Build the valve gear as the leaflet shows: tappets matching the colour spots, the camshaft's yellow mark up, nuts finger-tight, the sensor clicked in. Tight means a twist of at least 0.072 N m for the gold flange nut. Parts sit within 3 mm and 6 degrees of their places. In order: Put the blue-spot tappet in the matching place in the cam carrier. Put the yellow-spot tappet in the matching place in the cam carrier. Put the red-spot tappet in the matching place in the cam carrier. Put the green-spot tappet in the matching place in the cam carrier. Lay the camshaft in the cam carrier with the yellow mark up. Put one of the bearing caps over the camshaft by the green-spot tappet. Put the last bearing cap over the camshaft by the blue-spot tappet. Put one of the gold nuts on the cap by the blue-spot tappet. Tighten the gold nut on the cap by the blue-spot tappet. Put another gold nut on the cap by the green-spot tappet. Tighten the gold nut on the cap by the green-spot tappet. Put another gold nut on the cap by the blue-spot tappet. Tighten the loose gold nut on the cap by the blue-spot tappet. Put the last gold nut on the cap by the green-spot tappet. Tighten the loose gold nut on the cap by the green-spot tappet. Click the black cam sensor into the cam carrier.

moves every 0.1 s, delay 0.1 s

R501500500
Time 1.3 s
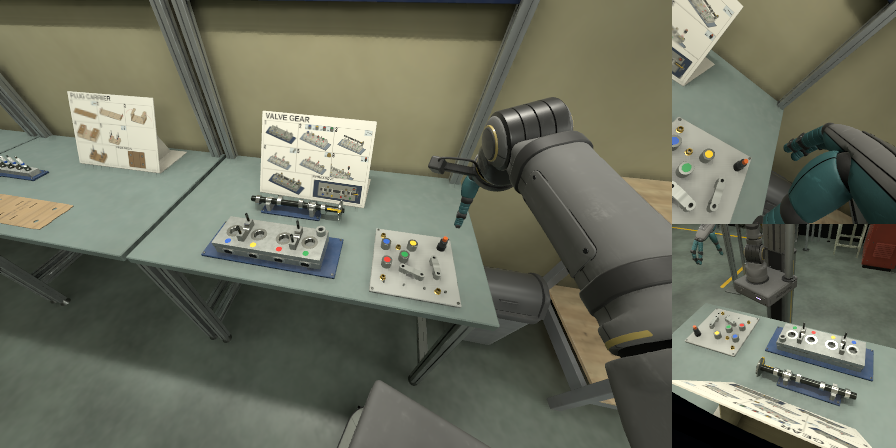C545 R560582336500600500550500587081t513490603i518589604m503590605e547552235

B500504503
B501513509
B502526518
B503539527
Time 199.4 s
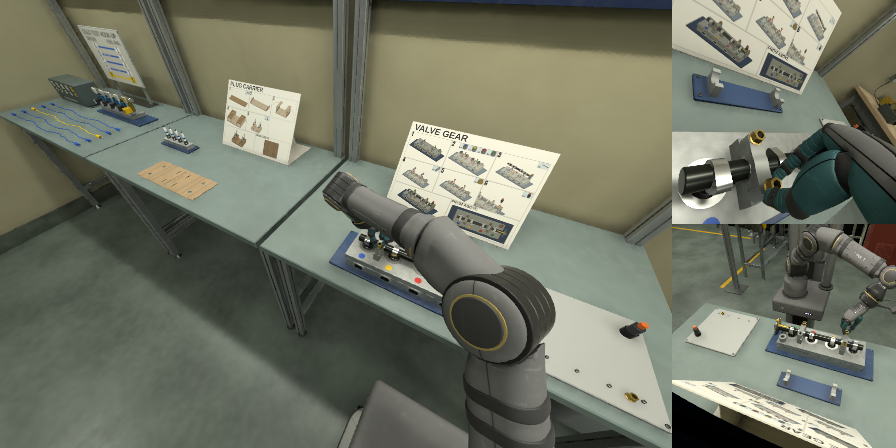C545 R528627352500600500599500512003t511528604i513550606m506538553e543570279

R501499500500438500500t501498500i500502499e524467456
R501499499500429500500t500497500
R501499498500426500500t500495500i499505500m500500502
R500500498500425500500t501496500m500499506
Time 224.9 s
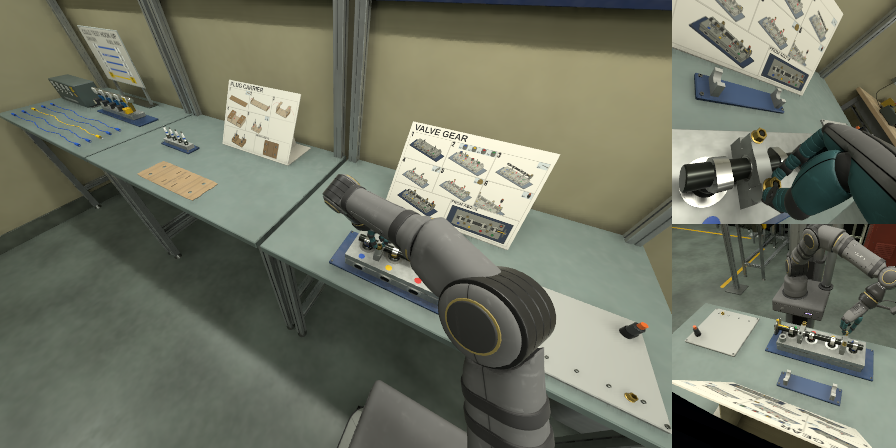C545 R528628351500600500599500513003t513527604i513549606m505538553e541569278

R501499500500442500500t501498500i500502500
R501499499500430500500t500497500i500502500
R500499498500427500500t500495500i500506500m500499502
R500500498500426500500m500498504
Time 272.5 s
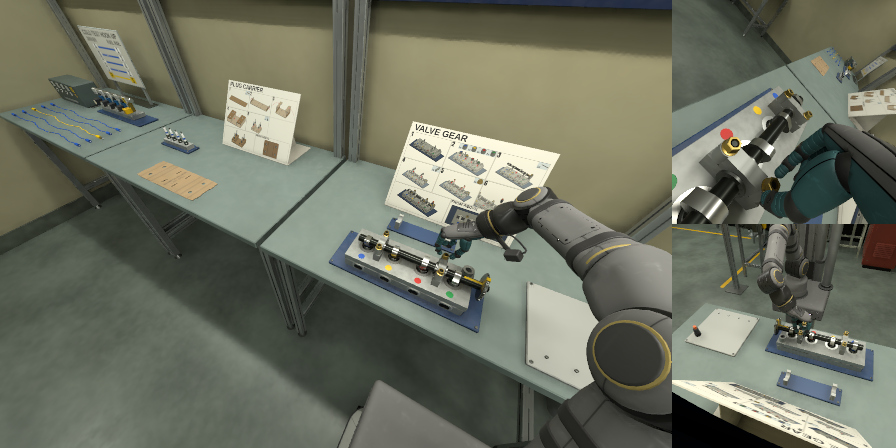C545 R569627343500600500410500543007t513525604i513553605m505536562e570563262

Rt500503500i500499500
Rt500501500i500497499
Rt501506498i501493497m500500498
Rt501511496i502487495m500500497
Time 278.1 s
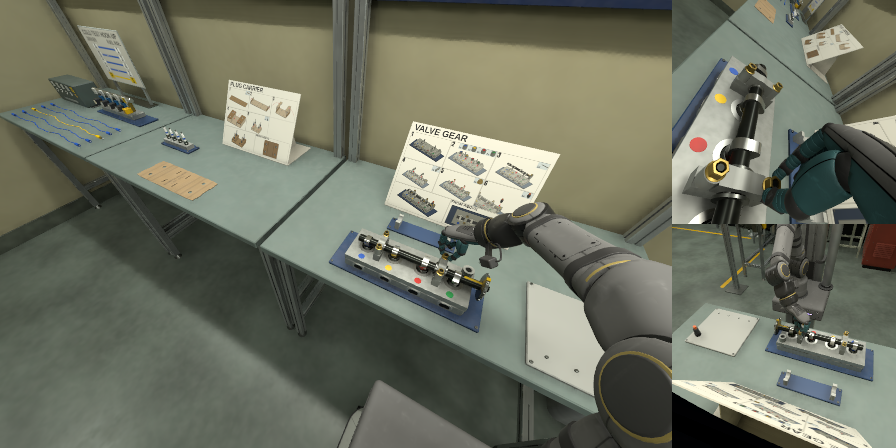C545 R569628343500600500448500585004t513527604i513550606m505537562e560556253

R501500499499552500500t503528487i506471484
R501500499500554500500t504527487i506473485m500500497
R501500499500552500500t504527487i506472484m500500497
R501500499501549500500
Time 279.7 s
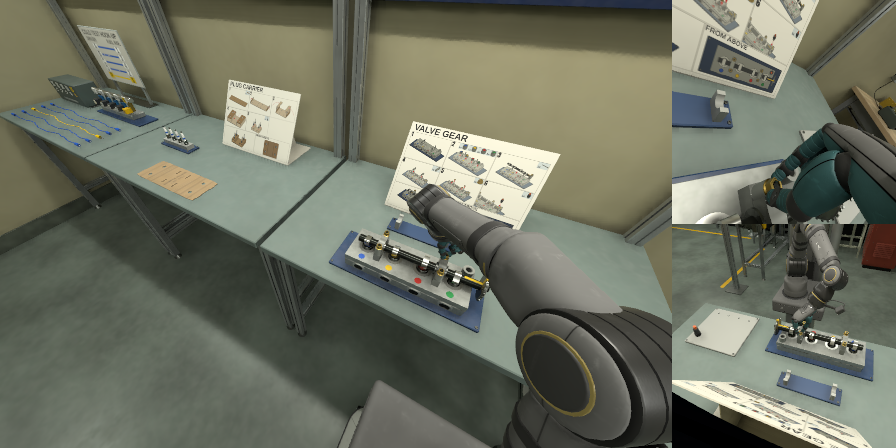C545 R569628343500600500599500513001t509529603i514547605m506537553e550558261

R500499499499534500500
R500499499499522500500t512528487
R500499499500511500500
hold
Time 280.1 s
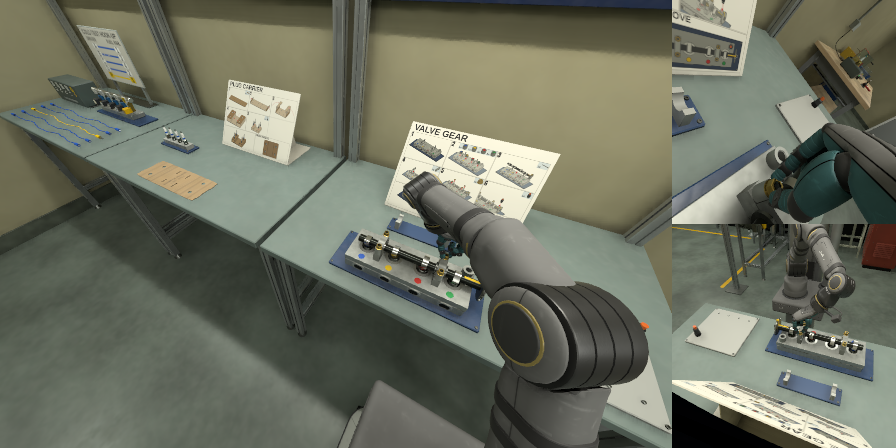C545 R569628343500600500596500474000t506529603i514547605m506537553e550563270

hold
Rt515528487i505474486
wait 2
R500498499t509516494i502485493
Rt501501500i500498500
Rt500499500i500501500
Rt500499500i500501500
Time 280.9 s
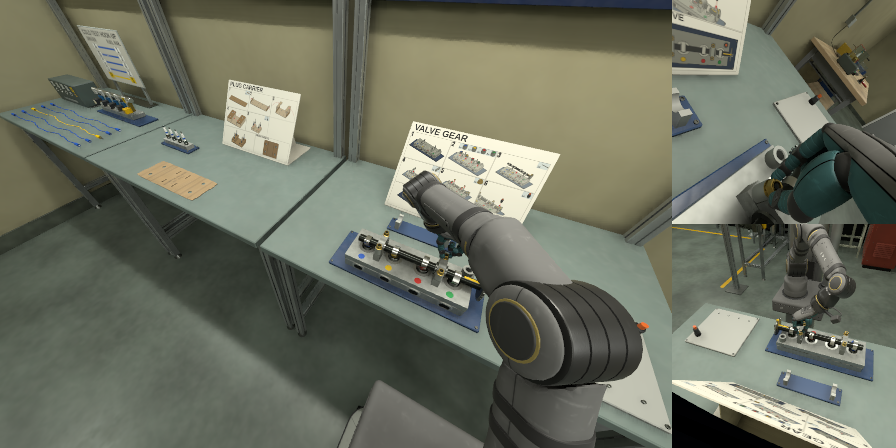C545 R569628343500600500596500472002t506528603i514548606m505537553e550564271

R500498499t501498499i500501499
Rt501498500i500501499
Rt503494500i499506499m500500502
Rt504496501i499507499m500499506
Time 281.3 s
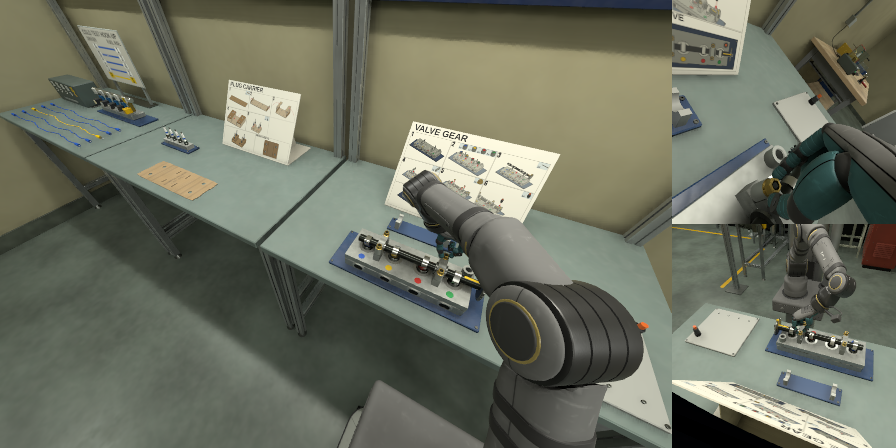C545 R569627343500600500596500472006t506526603i514551605m505537553e550564271

Rt505497501m500499507
Ri499502500m500499506
Rm500500504
Ri500499501
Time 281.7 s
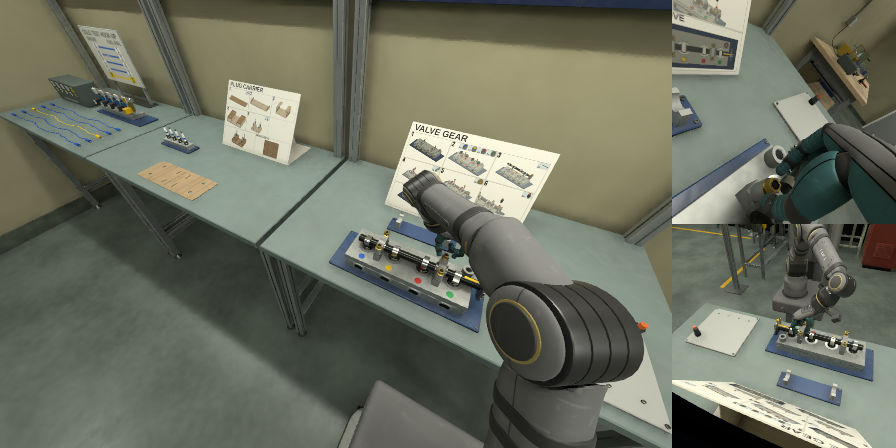C545 R569627343500600500596500472012t511522604i513557605m506536560e550564271

Rt501500500
R501498500m500500501
R501490500
R501482500e503498498
R500482499
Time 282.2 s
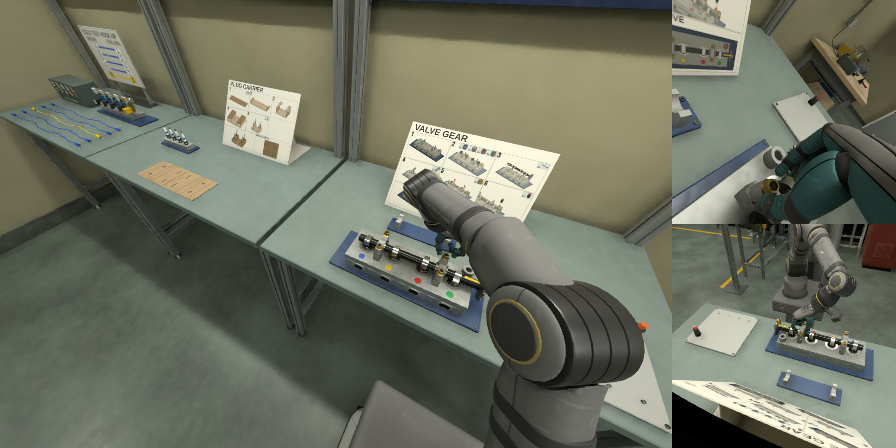C545 R569627343500600500596500472012t512522604i513557606m506536562e550564271

hold
hold
R501499500
hold
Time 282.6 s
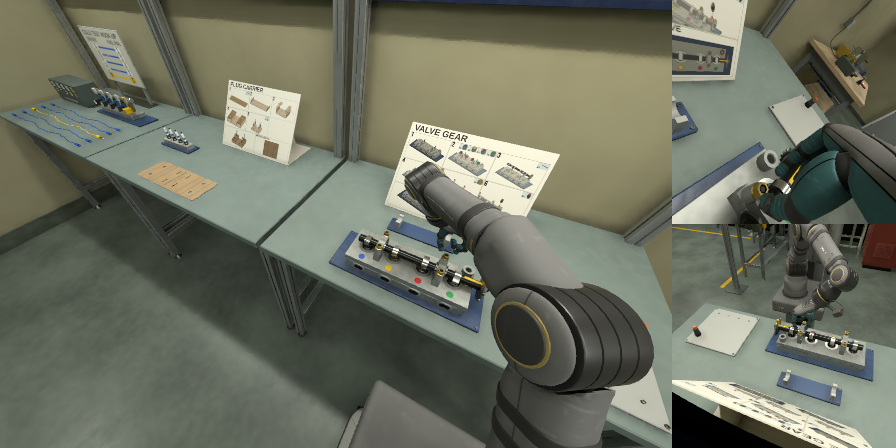C545 R569622343500600500596500472012t512522604i513556606m506536562e551563270

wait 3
R502500500
hold
hold
Rt500499501i500501500m500500501
Rt500493502i500510502m499500510
Rt500481502i502520502m498512530
Rt500473499i505527499m497537540
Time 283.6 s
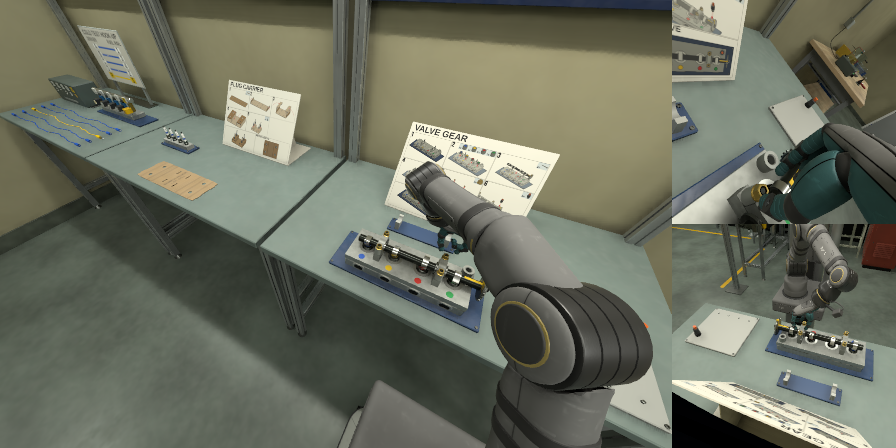C545 R569623343500600500596500472015t512520605i513559606m505536564e551563270

Rt501475497i505522497m499549532
Ri505513497m502542514
Rm503523502
Rm502510499
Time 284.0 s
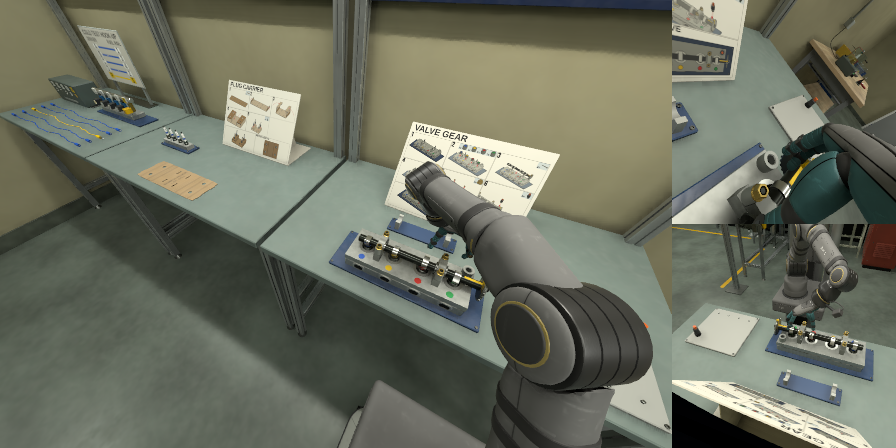C545 R569623343500600500596500472078t513493604i518586605m504580606e551563270

Rt500498500
Rt500503501i500499501m500499500
R507496497500499500500t500512501i500493501m500493500
R515491494500497500500t500516501i500488501m500488500
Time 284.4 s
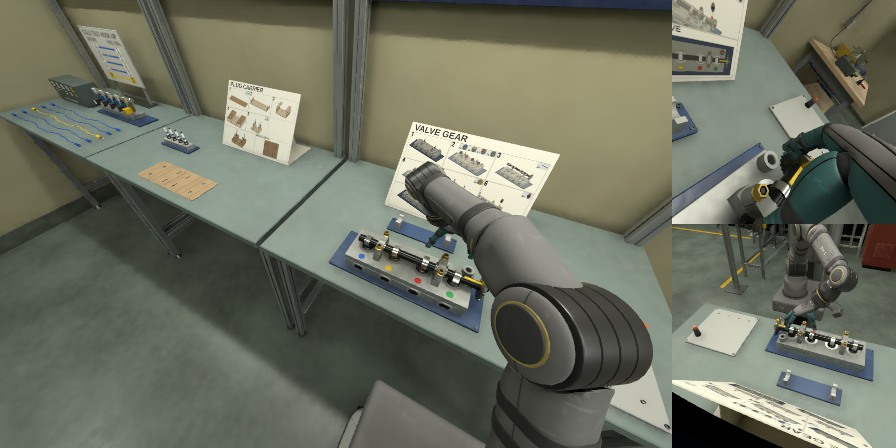C545 R569623343500600500596500472081t513490603i520588605m506589605e551563270

R529489489500491500500t500513500i500488500m500488500
R542491485500485500500t500511500i500489500m500488500
R552496481500479500500t500512500i500490500m500488500
R557499478500477500500t500507500i501489500m500488500
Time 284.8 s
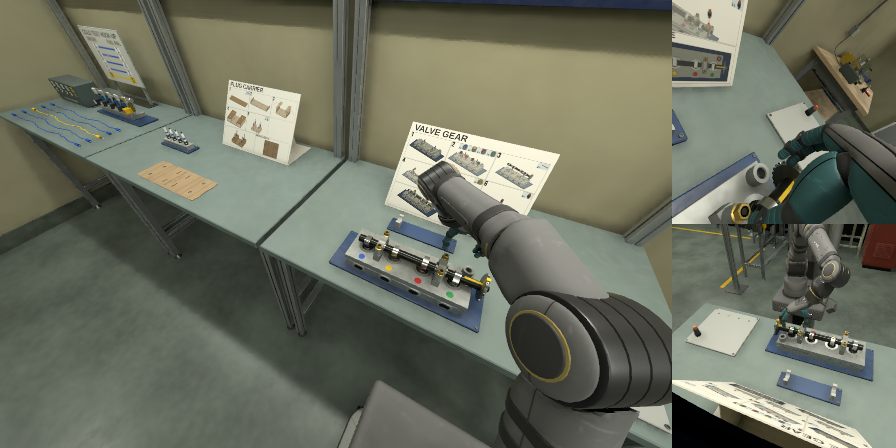C545 R576620340500600500598500480056t513506604i519574605m505575605e552560265

R559502477500475500500t500506500i500491500m500495500
R560503477500475500500t500503500i500495500m500495500
R560505478500475500500t500504499m500498499
R559505478500475500500t500499500i500499500m500499500
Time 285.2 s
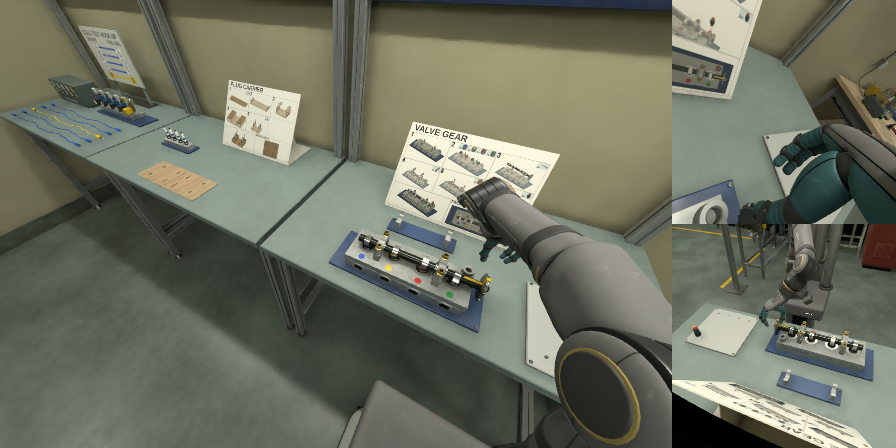C545 R592620334500600500600500503038t513514604i520563606m505566605e554556254

R559506478501475500500t500502500i500497500m500498500
R559507477501475500500t500511498i500493499m500494499
R560507477501475500500t500501500i500501500m500499500
R559508478500475500500i500502500
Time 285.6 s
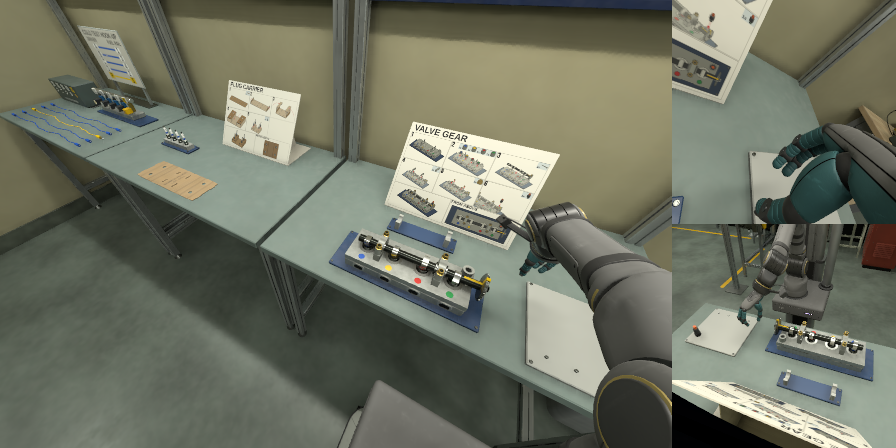C545 R613622326499600500594501534030t513518604i520560605m505562605e555554248

R560509478500475499500
R560509478500475499500m500501500
R560509478501475499500
R559510478501474499500
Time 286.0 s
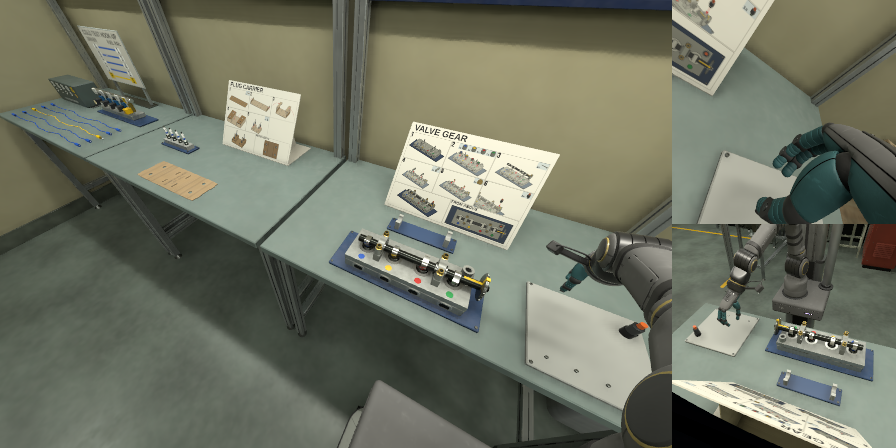C545 R630625320499600499583501555032t513518604i520561605m505562605e561555247

R559511478501474500500
R559512478501474500500
R558512478501474500500e557529490
R557513479501475499500e557536489
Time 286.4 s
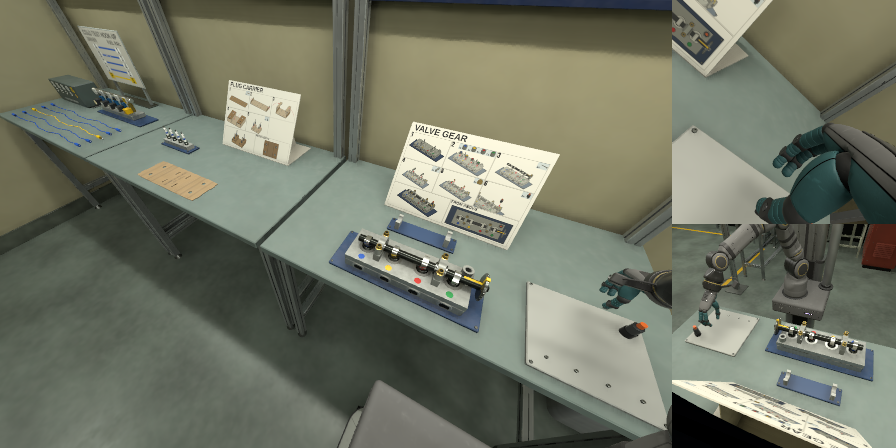C545 R651629312499600499562501578032t513517604i520562605m505562605e575560247

R552515480501477499500e553539490
R545516483501481499500
R531513488500487499500
R517508493
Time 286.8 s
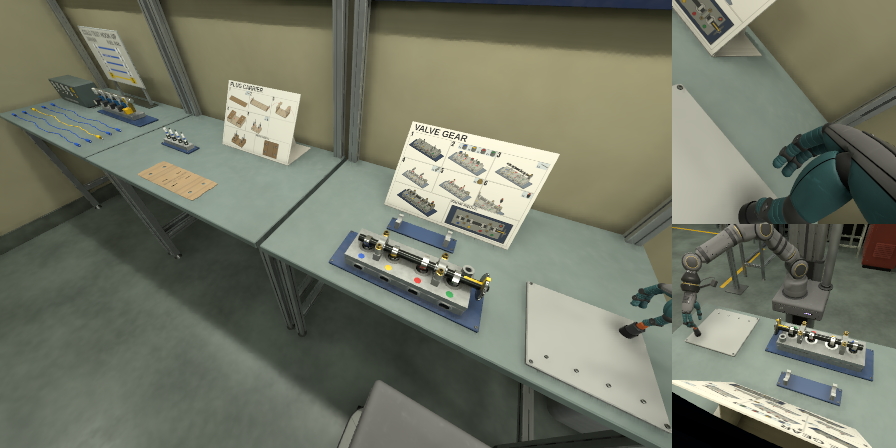C545 R668633305499600500540500592032t513517604i520562605m505562605e592572244

hold
R501501499500499500500
hold
hold
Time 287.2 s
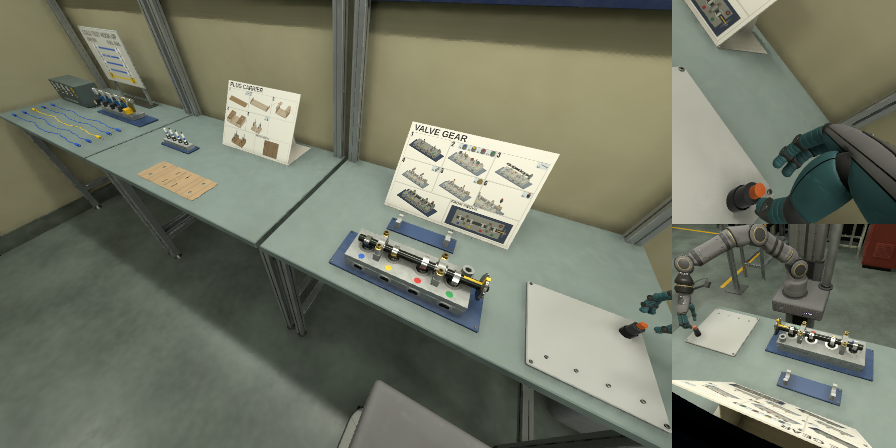C545 R672635303500600500534500594032t513517604i520562605m505562605e596576244

hold
hold
hold
R500499501
R499499502
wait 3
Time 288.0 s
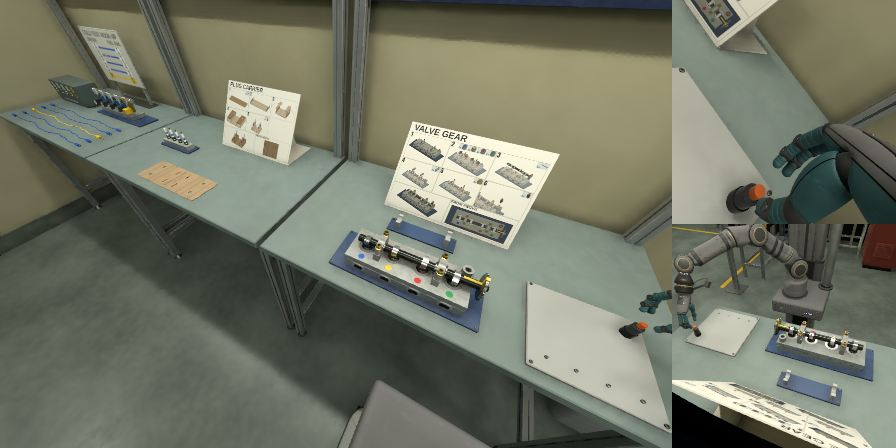C545 R672635304500600500534500594032t513517604i520562605m505562605e596576244

R500509499
R499517499
R499523498
R499523499500501500500t500502500i500497500m500498500
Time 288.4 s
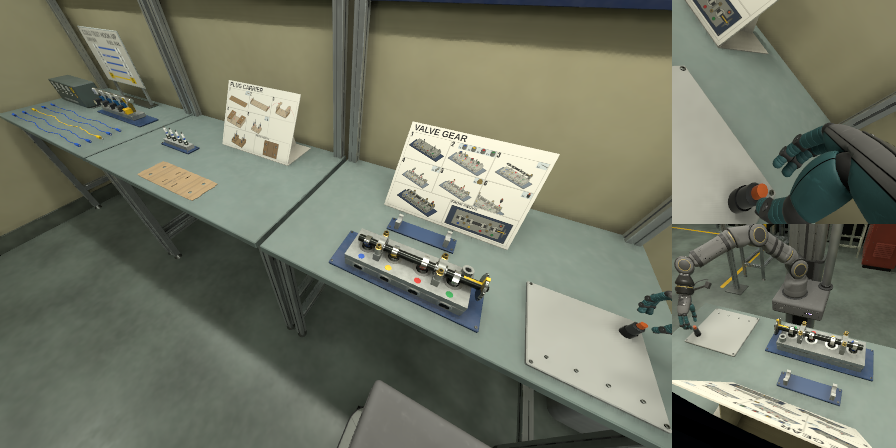C545 R672637303500600500534500594032t513517604i520562605m505562605e597576244

R500520499t500505500i500495500m500495500
R500517500i500495500
R500511500t500504500i500495500m500495500
Rt500503500i500494500m500495500
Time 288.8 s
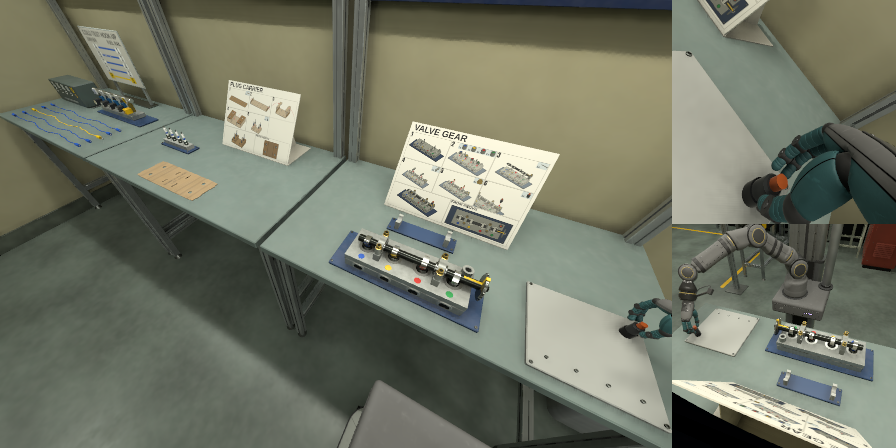C545 R672644303500600500535500594025t513521604i520557605m505559605e598577243

Rt500503500i500494500m500495500
Rt500504500i500494500m500495500
Rt500499500i500499499m500495500
Rt499500500i500498499m500499500
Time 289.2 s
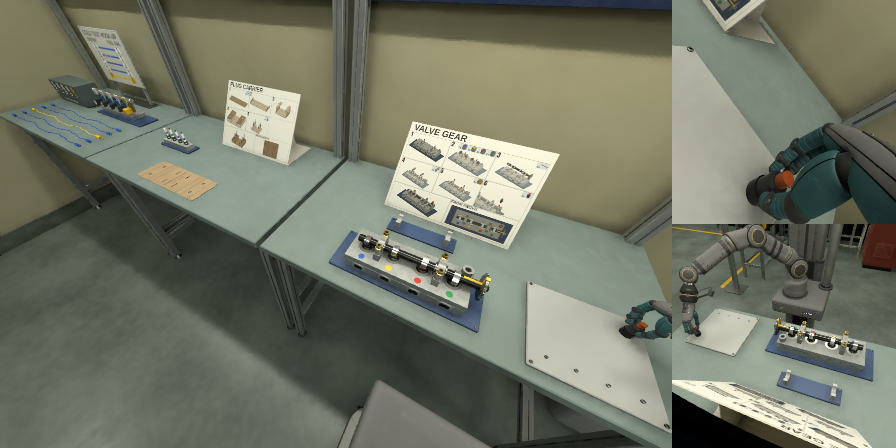C545 R672646303500600500535500594017t513523605i520553606m505553605e598578243

Rt501511497i499493498m500496498
Rt502522493i498489497m499493496
hold
Rt502520493i498489496m499492496
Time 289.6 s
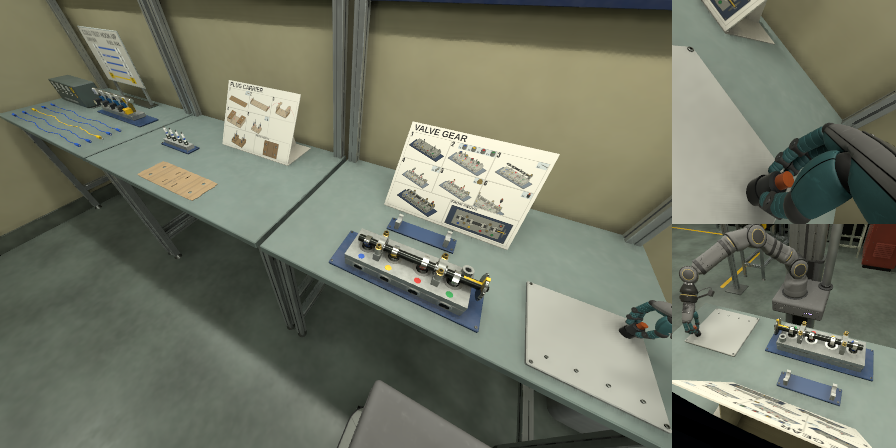C545 R672646303500600500535500594016t513523604i520551605m506551605e598578243

R500494500m500492497
R500484500
R497473505
R491464513
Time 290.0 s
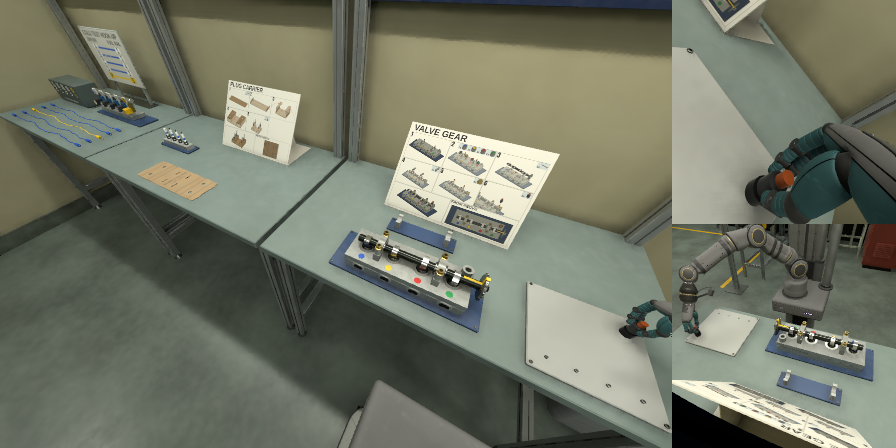C545 R671644303500600500535500594014t512525604i520551606m505551605e598577243

R480462525
R469464535
R458470541
R451475542
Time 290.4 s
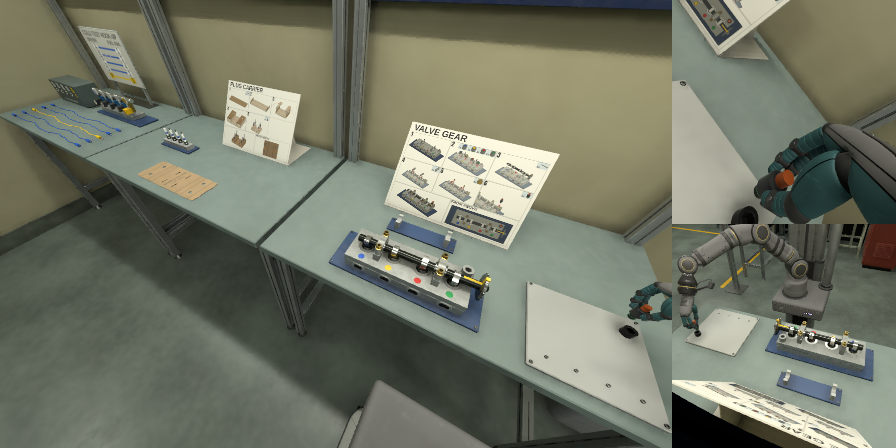C545 R667633309500600500535500594014t512525604i520551606m505551605e593573246

R446479540t503522492i497487495m500491495
R443482537t504524491i497485495m500489495
R440485533t504527489i497484494m499488494
R438487530
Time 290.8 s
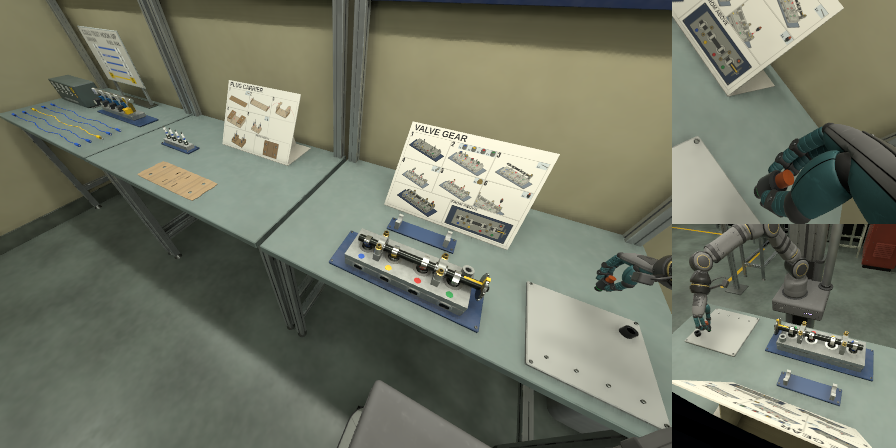C545 R651625322500600500535500594014t513525604i520551606m506551605e583565249

R436489526
R435490523
R433492519
R432494516
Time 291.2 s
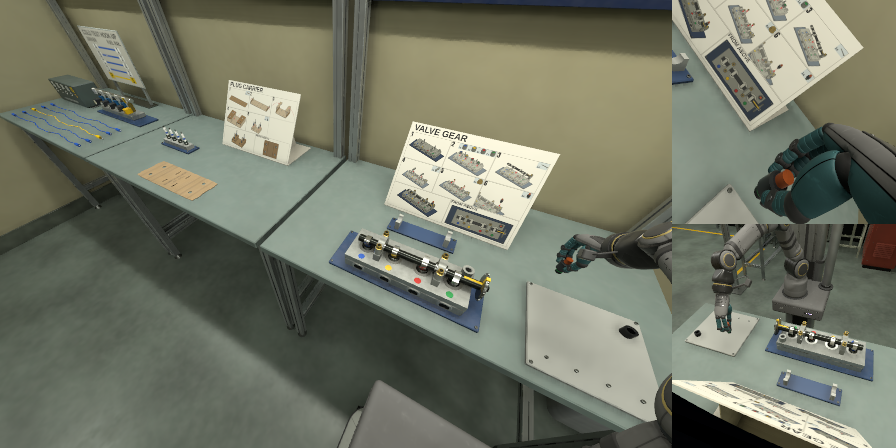C545 R633622331500600500535500594013t513525604i520551606m504551605e572559250

R431497513
R431499511
R432503508
R434507505
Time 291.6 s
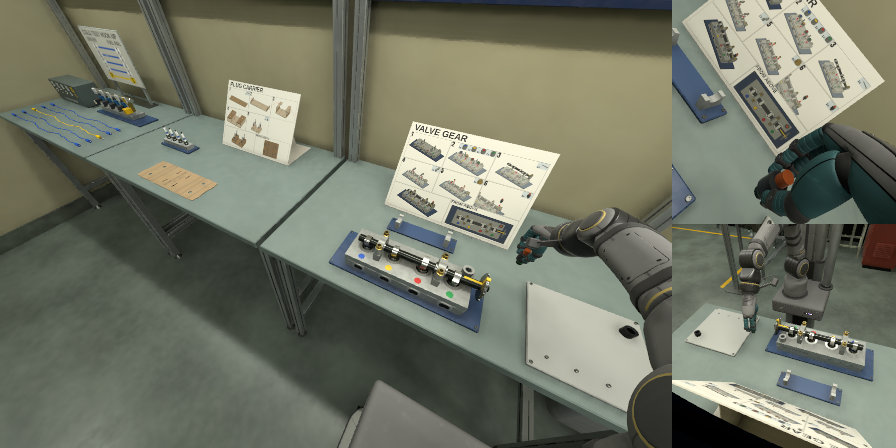C545 R608620337500600500535500594013t513525604i520551606m504551605e560555247

R442512501
R454518499
R470518499
R485513499t503524491i498485494m500490496
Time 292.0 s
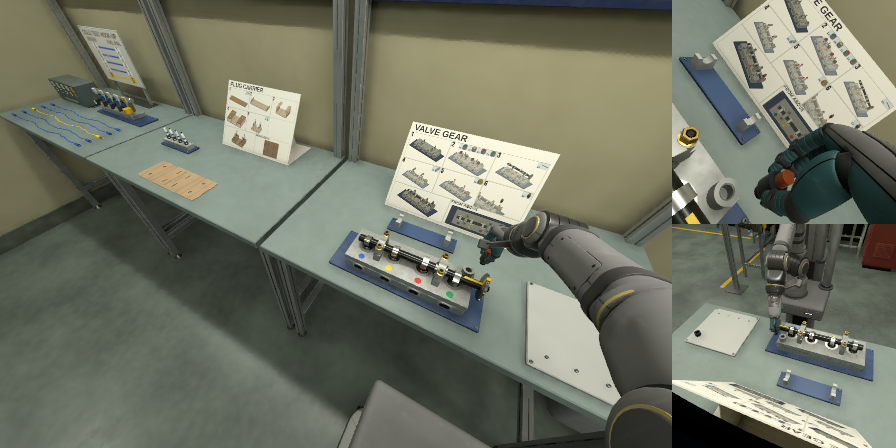C545 R589623338500600500535500594013t513525604i520551606m504551605e552553244

R494506500t503519493i498488495m501493497
hold
hold
hold
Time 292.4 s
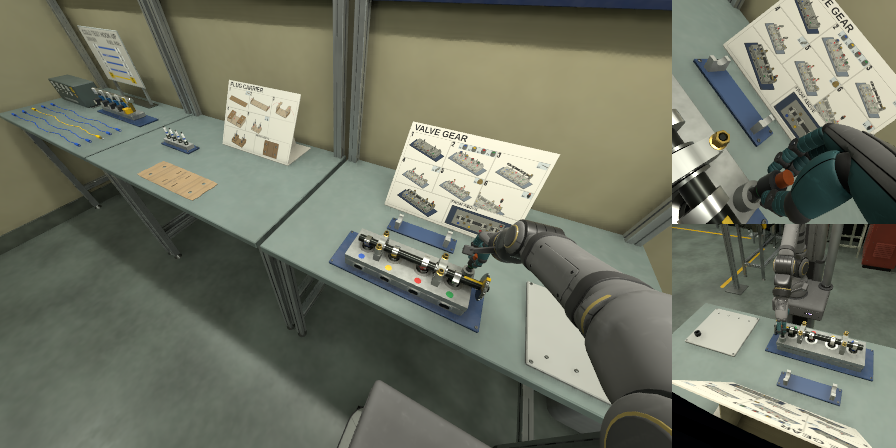C545 R585627338500600500535500594014t512525604i521551606m505551605e552553244

hold
hold
hold
R502500500
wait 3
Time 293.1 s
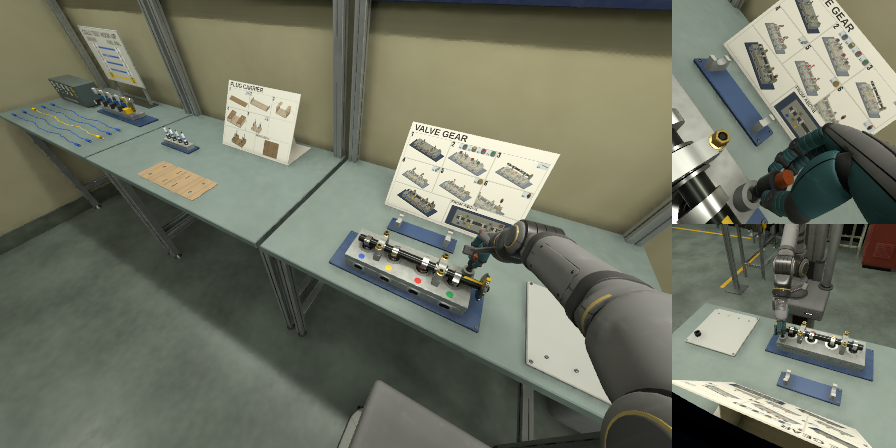C545 R585627338500600500535500594014t513525604i520551606m506551605e552553244

hold
R501501500
R500503499
R500505499
R500506499
R500506500
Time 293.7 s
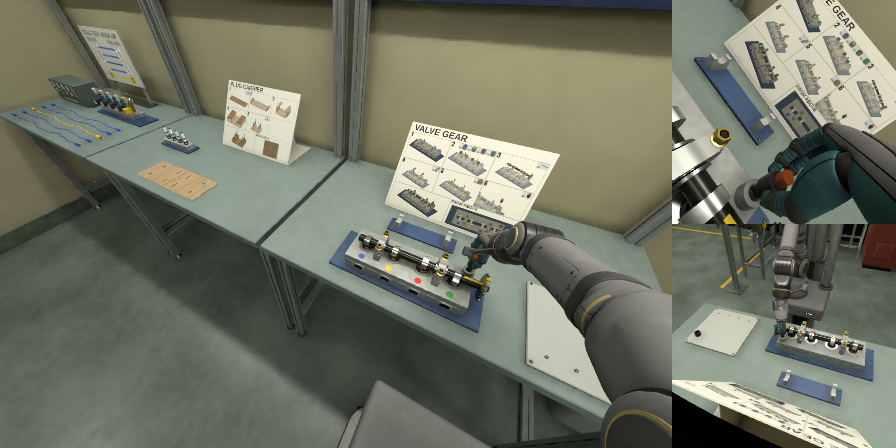C545 R585628338500600500535500594014t513525604i520551606m506551605e552553244

R501506500
R501506500
R501507500
R501507500
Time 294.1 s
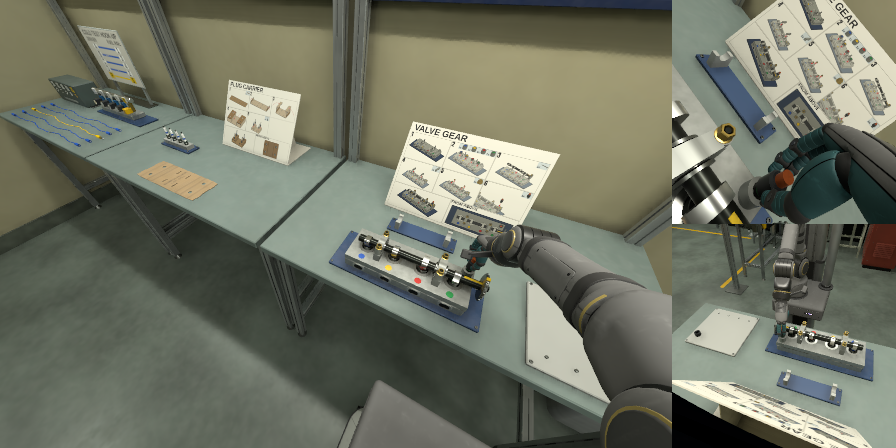C545 R585630338500600500535500594014t513525604i520551606m506551605e552553244

R500507500
R501506500
R501506500
R501506500
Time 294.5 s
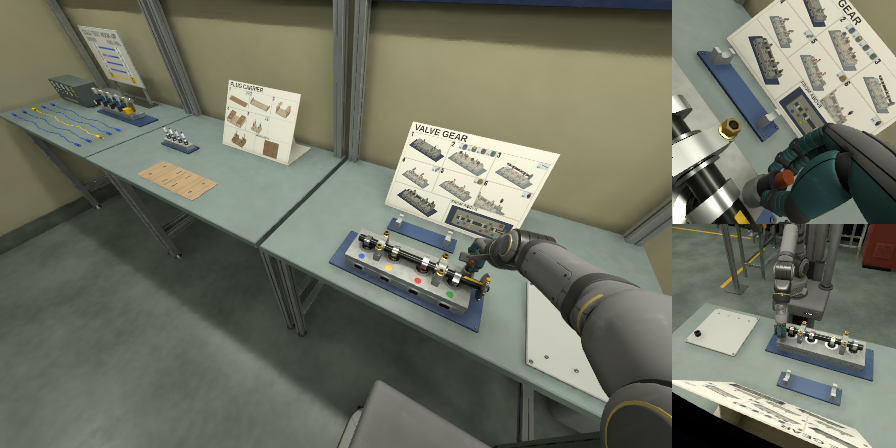C545 R585632338500600500535500594014t513525604i520551606m506551605e553553245

Rt504520493i497487495m499492496
Rt504523491i497486495m499491496
Rt505526489i497485494m499490495
Rt505527489i497484494m500489495
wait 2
R500502500
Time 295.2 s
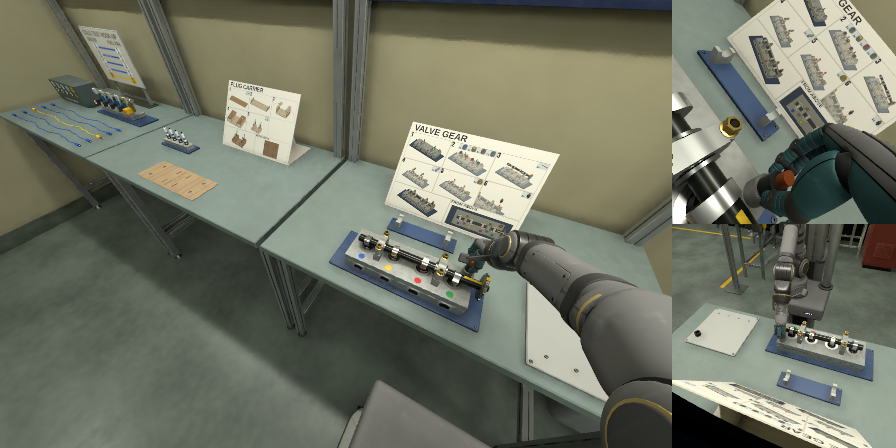C545 R585633338500600500535499594014t513524604i519551606m506551604e553553245

R500500500
R500499500
R500497500
hold
Rt505524490i498486494m499490495
Rt505526490i498485494m498489495
Rt505527489i498484494
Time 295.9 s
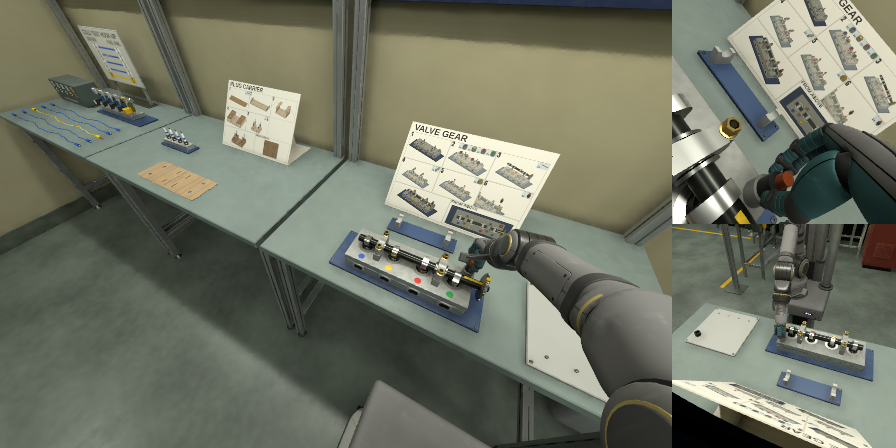C545 R585632338500600500535500594014t513524604i519551606m506551605e553553245

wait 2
R501499500t503514496i498492497m500495498
R501501500t500499500i499500500m501500500
Ri499501500m500501500
R501499500t500499500i500502500m500502500
R500491499t500499500i500502500m500502500
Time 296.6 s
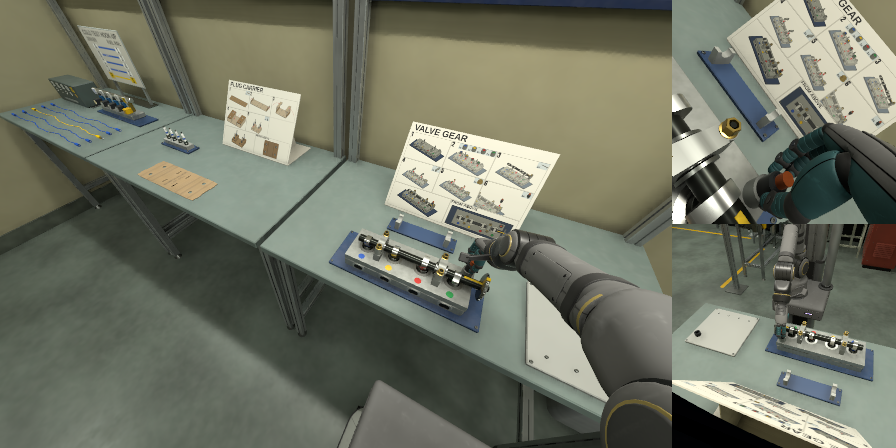C545 R585632338500600500535500594017t512522604i520552606m504551605e553553245

R500481499t500498500i500503500m500503500
R500472499t501492499i500510499m500509500
R501469497t501492500i500510499m501510500
R502467490t500495500
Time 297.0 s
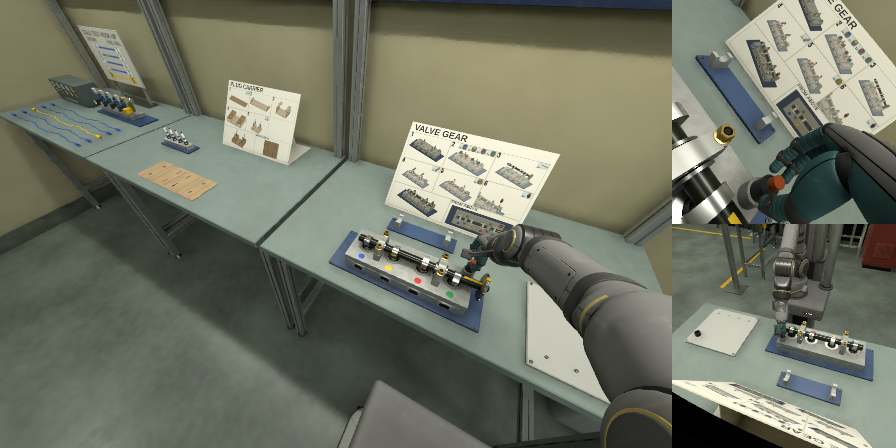C545 R585628338500600500535500594024t512520604i520556606m504556605e552553244

R503466482
R504465473
R504468470500499500500
R503477477
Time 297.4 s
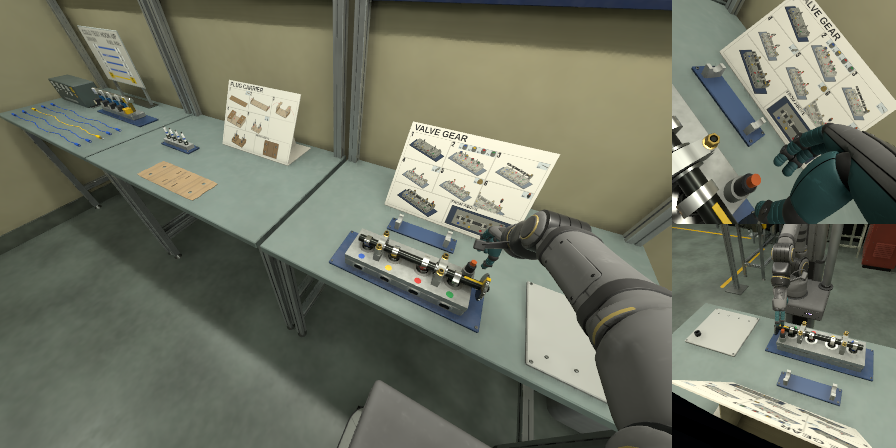C545 R585617333500600500535500594037t513515604i520564605m505563605e546552238

R501487487
hold
R501499499
hold
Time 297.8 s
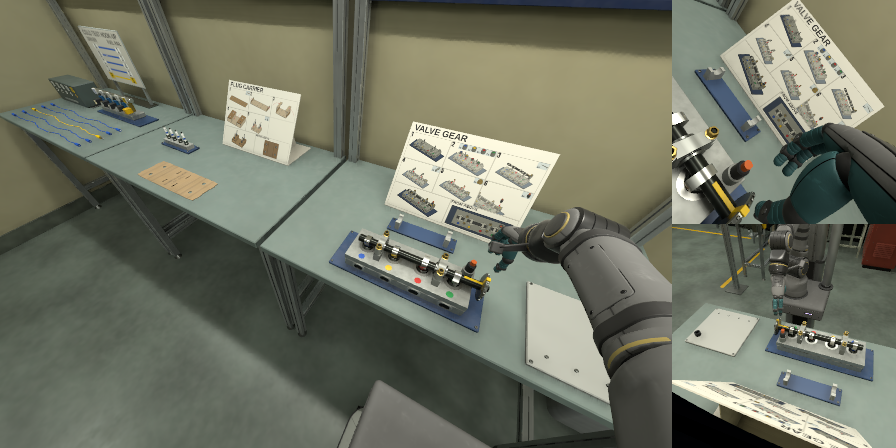C545 R586611327500600500534500594037t512515604i520564605m505563605e542552234

hold
hold
hold
hold
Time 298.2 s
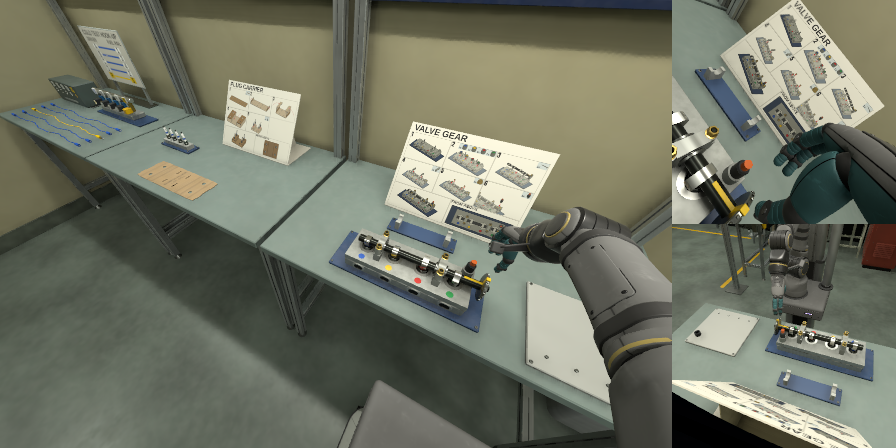C545 R586611327500600500534500594037t512515604i520564605m505563605e542552234

hold
hold
hold
hold
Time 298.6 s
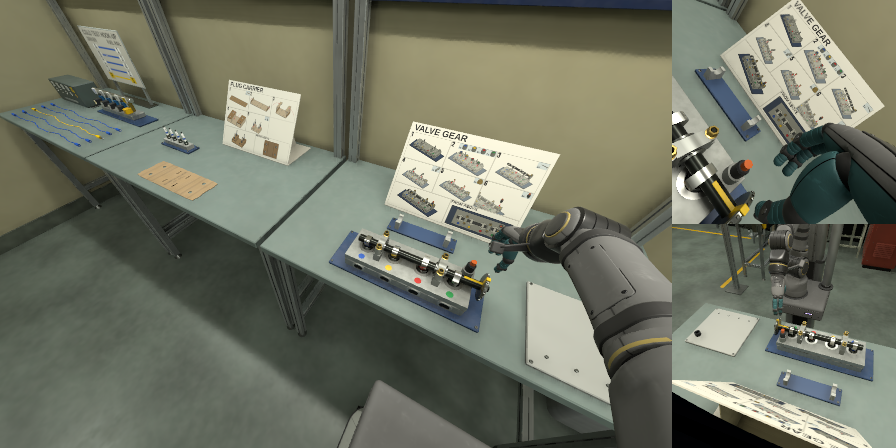C545 R586611327500600500534500594037t512515604i520564605m505563605e542552234

done
